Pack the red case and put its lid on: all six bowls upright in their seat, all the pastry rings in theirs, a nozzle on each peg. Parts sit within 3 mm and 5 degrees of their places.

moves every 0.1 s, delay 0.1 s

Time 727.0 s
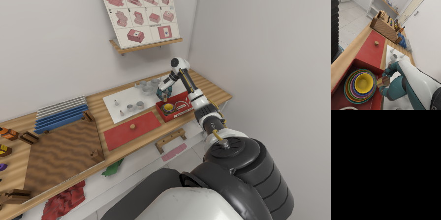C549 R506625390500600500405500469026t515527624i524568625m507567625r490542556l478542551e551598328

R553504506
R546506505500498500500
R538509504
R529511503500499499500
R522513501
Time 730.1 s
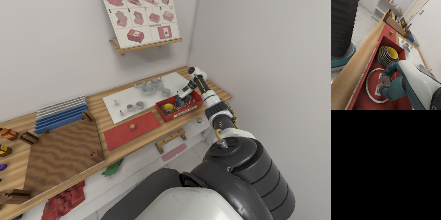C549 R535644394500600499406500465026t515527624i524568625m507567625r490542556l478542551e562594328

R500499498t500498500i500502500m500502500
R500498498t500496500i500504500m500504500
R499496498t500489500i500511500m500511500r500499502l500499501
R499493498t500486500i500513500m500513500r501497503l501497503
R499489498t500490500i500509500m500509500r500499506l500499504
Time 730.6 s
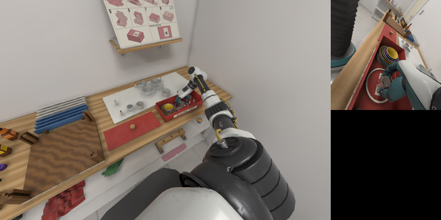C549 R535644394500600499406500465036t515522624i524573625m507572625r490542556l478542551e562594328

R499484498500501500500t500496500i500503500r500499504l501499503
R494476497500502500500r500500503l500501504
R487471496500503500500r500500502l501499504
R474471495500505500500r500500502l501499504
R461474493500508500500r500500502
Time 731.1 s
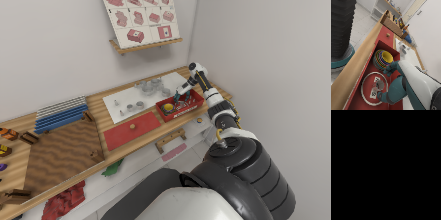C549 R532636394500600499405500468054t515512625i524581625m507581625r490540562l478540557e565592327

R450482492500510500500r500500502
R444490492500511501500r500500502
R441496492500512501500
R442497492501512500500
R442498492501512500500
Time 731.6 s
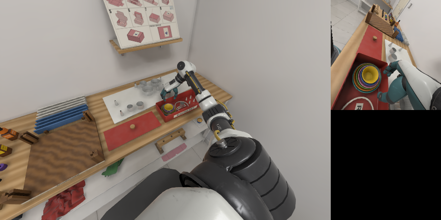C549 R508629391500600499401499484054t515512625i524581625m507581625r490540566l479539559e558598326

R442498491501512500500
R442498491500512500500
R442498491501511500500
R442499492501511500500
R443499492501512500500
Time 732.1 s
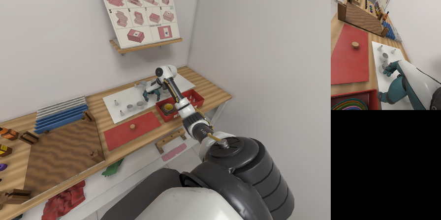C549 R479629387500600499400500505054t515512625i524581625m507581625r490540566l479539559e535609323

R445499492500512500500
R449501492501510500500
R456502493501508500500
R464503494501507500500
R474504495501506500500
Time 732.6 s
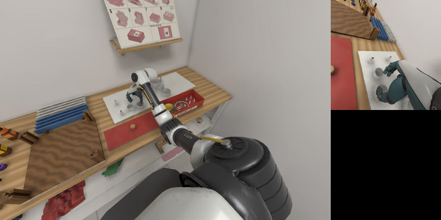C548 R453630384500600500403500523054t515512625i524581625m507581625r490540566l479539559e510610316

R480505496501505500500
R486506497
R490507497500502500500
R495505498
R498502498
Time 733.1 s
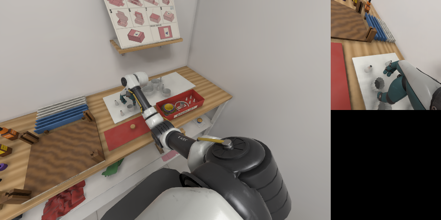C548 R443633383500600500405500530054t515512625i524581625m507581625r490540566l479539559e502610312

hold
hold
hold
R500503499
R501510500
R502517499
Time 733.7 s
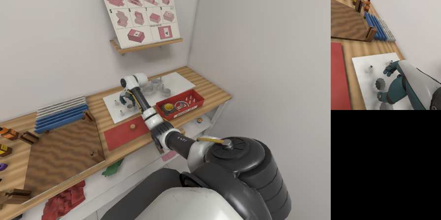C548 R442635383500600500405500531054t515512625i524581625m507581625r490540566l479539559e502610311

R501519499
R500515499
R500508498
R500502498
hold
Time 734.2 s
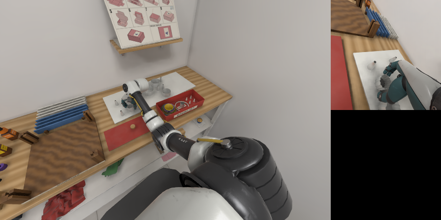C548 R443643383500600500405500531054t515512625i524581625m507581625r490540566l479539559e503612310

hold
Rt500505500i500495500m500495500
hold
Ri500495500m500495500
Rt500504500i500495500m500495500
Rt500504500i500495500m500495500
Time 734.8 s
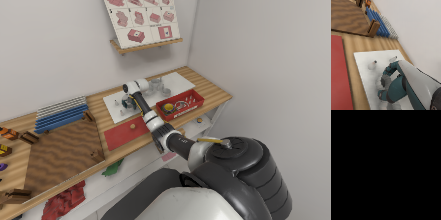C548 R443643383500600500405500531045t515516625i524576625m507576625r490540566l479539559e503612310

Rt500504500i500495500m500495500
Rt500501500i500495500m500495500
Rt500503500i499499500m500499500
Rt501510498i499497499m500497499r500500499l500501499
Rt502518496i499494498m499495497r500500497l500500497
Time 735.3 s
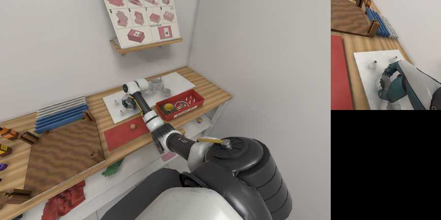C548 R443643383500600500405500531038t515518625i524571626m507572626r490540566l479539559e503612310

R500498499t502519496i499492498m499492497l501500497
R500492499t501518496i499490498m500490497r500500497l501500497
R500485499r500500497l501501497
R504476499500499500500m500491498
R510471499500498500500r500500497l500500498
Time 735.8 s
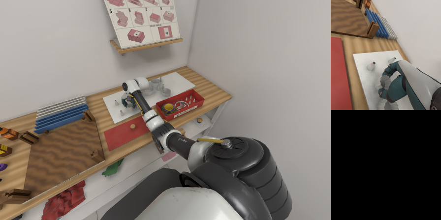C548 R443640383500600500405500530035t515521624i524571625m507571625r490540561l479540555e503611310

R522467501500495500500r500501497l500500498
R534469503500493500500
R546474505500491500500
R552480505500489500500r500501498l500501499
R555486505500488500500
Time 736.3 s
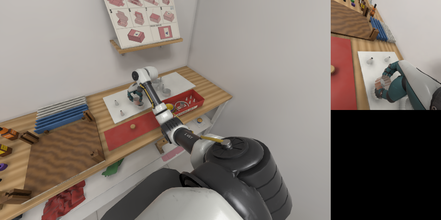C548 R459626385500600500402500520035t515521624i524571625m506571625r490541558l479540553e512610317

R556489505500488500500
R557493505499489500500r499501499l500501499
R557495506499489500500
R556497505500488500500
R556498505500488500500
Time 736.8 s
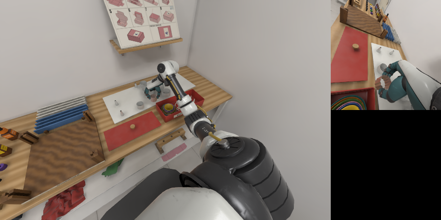C549 R487623388500600500400500500035t515521624i524571625m506571625r490542556l478542551e540606325

R557500505500489500500
R557501506500489500500
R555503505500489500500
R552504505499489500500
R547506504499490500500
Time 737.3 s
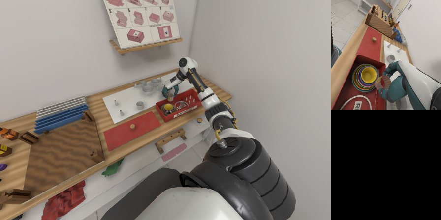C549 R515624392500600501402500480035t515521624i524571625m506571625r490542556l478542551e562595327

R540506503500491500500
R532508502500493499500
R524509501500495499500
R517510500500497500500
R512510499500498500500
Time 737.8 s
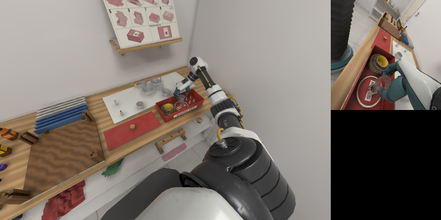C549 R532629394499600500405499467035t515521624i524571625m506571625r490542556l478542551e567590328

R507509499
R503507499501499499500
hold
R500500498
R499498498500500500500
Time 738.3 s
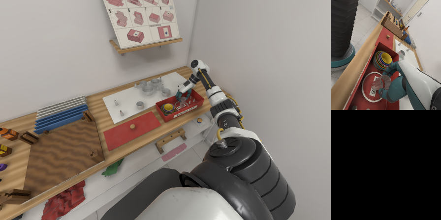C549 R535633394500600500406500466035t515521624i524571625m506571625r490542556l478542551e567590327

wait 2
R499501497
R498504497t500517496m500491497r500501500
R498509497
R499513498
R499517498
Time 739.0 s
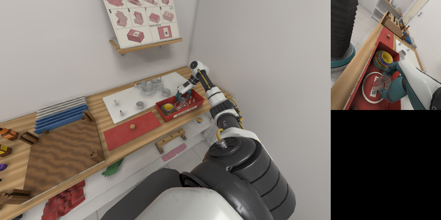C549 R534635394500600500406500466035t514521624i524571625m506571625r490543556l478542551e567591327

R500518498
R500514498
R500509498
hold
hold
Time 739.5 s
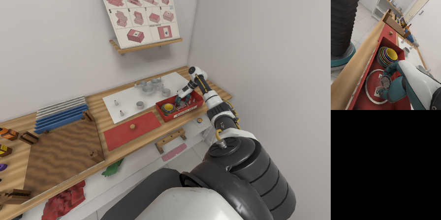C549 R534644394500600500406500466035t514521624i524571625m506571625r490543556l478542551e564594327

hold
R500498498t501509499i499495500m500495499
R500499498t499500500i500499500m500499500
Rt500498500i500502500m500502500
Rt500496500i500504500m500504500
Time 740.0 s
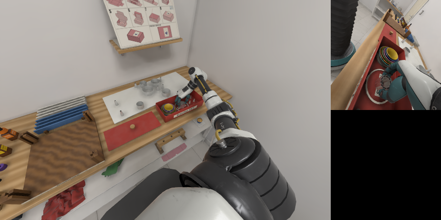C549 R534644394500600500406500466037t513519624i524571626m506572625r490543556l478542551e564594327

R499497499t501491500i500512500m500512500r500499502l500499501
R499494499t501487500i500514500m500514500r500498504l500499503
R499489498t501491500m500510500r500499503l500499503
R499484498t501496500i500505500r500499506l501498506
R495477498t501500500l500500503
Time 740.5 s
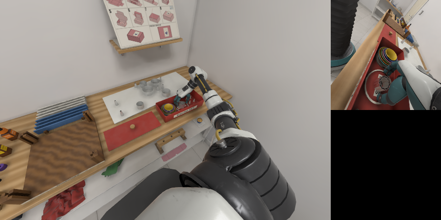C549 R534642394500600500406500466064t514507624i524586626m506586626r490541560l478540554e564594327

R488473498500501501500r500499505l500501503
R475471497r500500502l500500502
R464474496500502500500r500500502l501499503
R453481496500502500500
R447490496500503500500
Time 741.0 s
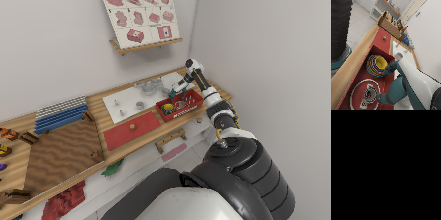C549 R523630393499600500405500468064t515507624i524587626m506586626r490540565l478539559e563593328

R444495496500503500500
R444497495500503500500
R444498495500503500500
R444498495500503500500
R445498496501503500500
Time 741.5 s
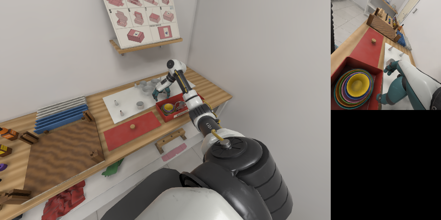C549 R495629392500600500404499472064t515507624i524587626m506586626r490540566l479539560e544599329

R446498496501503500500
R448499496
R452500496500502500500
R460501496500502500500
R468503496501502500500
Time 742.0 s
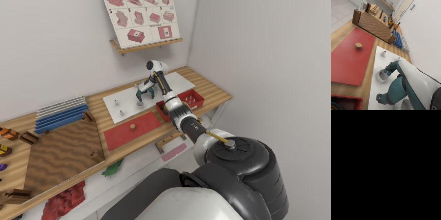C549 R470629390500600499403500477064t515507624i524587626m506586626r490540566l479539560e522600328

R476504497
R482506498500501500500
R487507498500501500500
R492509498
R496505498
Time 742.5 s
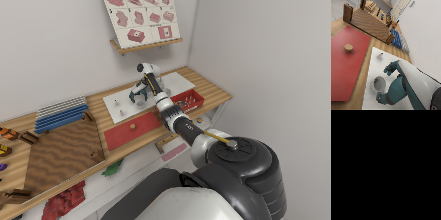C549 R459633390500600500402500479064t515507624i524587626m506586626r490540566l479539560e512599326

R499501498
hold
hold
R500504499
R501510500
R501517500
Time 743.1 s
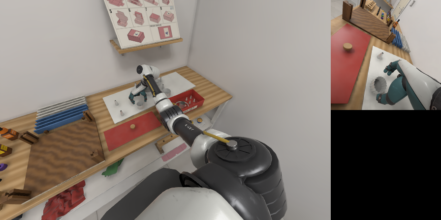C549 R459635390500600500402500479064t515507624i524587626m506586626r490540566l479539560e511599326

R501519499
R500515498
R500508498
hold
hold
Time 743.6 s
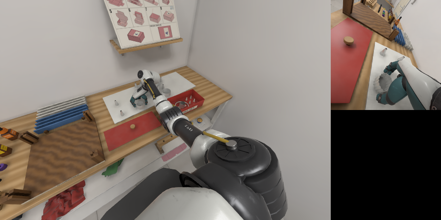C549 R459643390500600500402500479064t515507624i524587626m506586626r490540566l479539560e511600325

hold
Rt500505500i500496500m500495500
hold
Ri500496500m500495500
Rt500504500i500496500m500495500
Rt500504500i500495500m500495500
